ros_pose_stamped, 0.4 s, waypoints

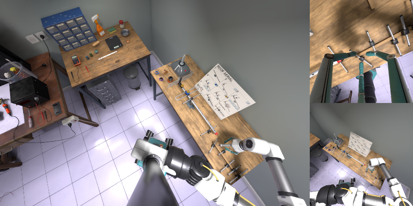R 266 -489 103, 0 1 -100, -99 16 0, 36, tips 0 -25 199, 20 12 199, -21 12 199. Base. Camera 66 9 1036, 34 14 -93, 36 -93 -1
pose: {position: {x: 0.2662, y: -0.4885, z: 0.1034}, orientation: {x: -0.648, y: 0.762, z: 0.004, w: 0.006}}
gripper: {position: 0.0357}
thumb: {thumb_x: 0.0000, thumb_y: -0.0248, thumb_z: 0.1992}
index: {index_x: 0.0203, index_y: 0.0119, index_z: 0.1989}
middle: {middle_x: -0.0211, middle_y: 0.0121, middle_z: 0.1994}
base: {forward: 0.0000, left: 0.0000, turn_left: 0.000}

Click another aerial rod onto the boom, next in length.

pose: {position: {x: 0.1588, y: -0.6050, z: 0.0966}, orientation: {x: -0.644, y: 0.765, z: 0.001, w: 0.004}}
gripper: {position: 0.0360}
thumb: {thumb_x: 0.0000, thumb_y: -0.0248, thumb_z: 0.1991}
index: {index_x: 0.0206, index_y: 0.0121, index_z: 0.1990}
middle: {middle_x: -0.0214, middle_y: 0.0121, middle_z: 0.1994}
base: {forward: -0.0001, left: 0.0001, turn_left: 0.000}
